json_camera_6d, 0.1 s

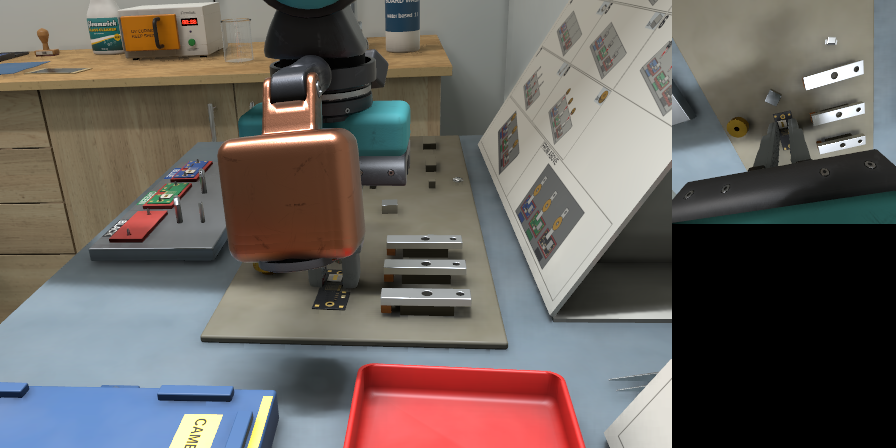R -1 33 470, 5 92 39, 98 2 -18, 14. Camera 230, -5 -92 -38
{"arm": {"position": [-0.001, 0.033, 0.470], "rotation": [0.170, -0.388, 0.906, 0.984, 0.020, -0.176], "gripper": 0.014}}

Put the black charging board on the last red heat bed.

{"arm": {"position": [-0.002, 0.034, 0.471], "rotation": [0.171, -0.388, 0.906, 0.984, 0.021, -0.176], "gripper": 0.012}}
